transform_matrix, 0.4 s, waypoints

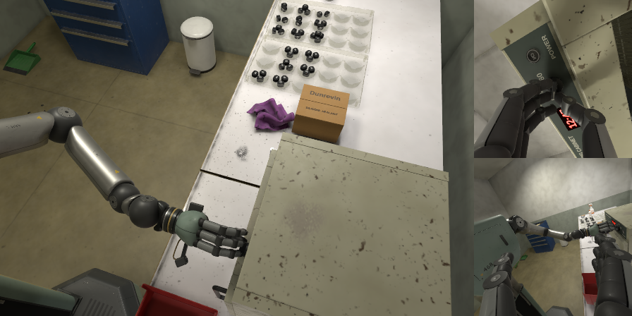R 451 -104 603, -29 95 -7, 93 26 -27, 126, tips 0 -75 145, 23 74 147, 0 74 147, -23 74 147. L 675 364 390, 100 0 0, 0 52 -86, 3, tips 0 11 144, 23 -9 146, 0 -9 145, -23 0 142. Camera 745 177 1084, -18 49 -86, 95 31 -2
right matrix: 0.243 0.926 -0.289 0.451 0.144 0.260 0.955 -0.104 0.959 -0.274 -0.071 0.603; gripper: 0.126; thumb: 0.000 -0.075 0.145; index: 0.023 0.074 0.147; middle: 0.000 0.074 0.147; ring: -0.023 0.074 0.147
left matrix: -0.004 -0.001 1.000 0.675 -0.855 0.518 -0.003 0.364 -0.518 -0.855 -0.003 0.390; gripper: 0.003; thumb: 0.000 0.011 0.144; index: 0.023 -0.009 0.146; middle: 0.000 -0.009 0.145; ring: -0.023 0.000 0.142

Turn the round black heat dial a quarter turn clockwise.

right matrix: 0.242 0.927 -0.288 0.450 0.143 0.260 0.955 -0.105 0.960 -0.272 -0.070 0.603
left matrix: -0.007 -0.004 1.000 0.674 -0.743 0.669 -0.002 0.362 -0.669 -0.743 -0.008 0.393; gripper: 0.000; thumb: 0.000 -0.001 0.139; index: 0.023 -0.001 0.143; middle: 0.000 -0.003 0.143; ring: -0.023 -0.002 0.144
